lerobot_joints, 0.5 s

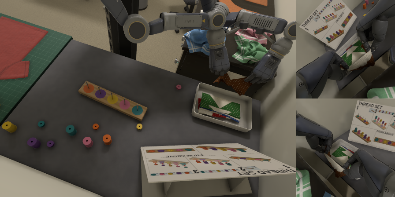R joints -49 52 -40 47 -7 -74 114, 431 311 124, 9 45 -89, 93 -37 -9, 0, tips 8 42 123, 18 47 124, 6 45 63, -10 43 56, -22 42 51. L joints 42 41 -11 63 41 -100 -74, 500 394 125, -10 2 -99, -64 77 8, 0, tips 8 -45 122, 19 -51 124, 7 -45 63, -10 -43 56, -22 -42 51. Torso joints 688. Base. Camera 754 -242 740, -43 25 -87, 36 93 9
{"right_j1.pos": -48.5, "right_j2.pos": 51.6, "right_j3.pos": -40.1, "right_j4.pos": 47.0, "right_j5.pos": -7.1, "right_j6.pos": -74.0, "right_j7.pos": 113.7, "right_grip.pos": 0, "right_thumb_x.pos": 7.6, "right_thumb_y.pos": 41.7, "right_thumb_z.pos": 123.3, "right_index_x.pos": 18.0, "right_index_y.pos": 46.9, "right_index_z.pos": 124.2, "right_middle_x.pos": 6.5, "right_middle_y.pos": 45.1, "right_middle_z.pos": 62.7, "right_ring_x.pos": -10.2, "right_ring_y.pos": 43.1, "right_ring_z.pos": 55.9, "right_little_x.pos": -21.7, "right_little_y.pos": 42.2, "right_little_z.pos": 51.0, "left_j1.pos": 42.2, "left_j2.pos": 41.4, "left_j3.pos": -11.4, "left_j4.pos": 63.1, "left_j5.pos": 40.8, "left_j6.pos": -100.4, "left_j7.pos": -73.6, "left_grip.pos": 0, "left_thumb_x.pos": 8.3, "left_thumb_y.pos": -45.0, "left_thumb_z.pos": 121.6, "left_index_x.pos": 18.9, "left_index_y.pos": -51.0, "left_index_z.pos": 124.5, "left_middle_x.pos": 6.8, "left_middle_y.pos": -44.7, "left_middle_z.pos": 62.6, "left_ring_x.pos": -9.8, "left_ring_y.pos": -43.1, "left_ring_z.pos": 56.2, "left_little_x.pos": -21.9, "left_little_y.pos": -42.0, "left_little_z.pos": 51.2, "t1.pos": 688.1, "forward.pos": 0.0, "left.pos": 0.0, "turn_left.pos": 0.0}

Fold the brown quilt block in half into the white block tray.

{"right_j1.pos": -48.2, "right_j2.pos": 51.7, "right_j3.pos": -40.3, "right_j4.pos": 48.1, "right_j5.pos": -6.8, "right_j6.pos": -74.8, "right_j7.pos": 113.3, "right_grip.pos": 0, "right_thumb_x.pos": 16.4, "right_thumb_y.pos": 58.6, "right_thumb_z.pos": 117.3, "right_index_x.pos": 21.3, "right_index_y.pos": 30.1, "right_index_z.pos": 116.4, "right_middle_x.pos": 6.4, "right_middle_y.pos": 45.1, "right_middle_z.pos": 62.6, "right_ring_x.pos": -10.8, "right_ring_y.pos": 43.7, "right_ring_z.pos": 55.5, "right_little_x.pos": -21.2, "right_little_y.pos": 42.2, "right_little_z.pos": 51.2, "left_j1.pos": 42.3, "left_j2.pos": 41.7, "left_j3.pos": -11.4, "left_j4.pos": 63.8, "left_j5.pos": 40.9, "left_j6.pos": -101.2, "left_j7.pos": -73.1, "left_grip.pos": 0, "left_thumb_x.pos": 16.5, "left_thumb_y.pos": -55.4, "left_thumb_z.pos": 117.5, "left_index_x.pos": 19.8, "left_index_y.pos": -38.5, "left_index_z.pos": 118.3, "left_middle_x.pos": 6.8, "left_middle_y.pos": -44.9, "left_middle_z.pos": 63.2, "left_ring_x.pos": -9.9, "left_ring_y.pos": -42.6, "left_ring_z.pos": 56.4, "left_little_x.pos": -21.3, "left_little_y.pos": -41.9, "left_little_z.pos": 51.5, "t1.pos": 645.6, "forward.pos": -0.3, "left.pos": -0.1, "turn_left.pos": 0.0}
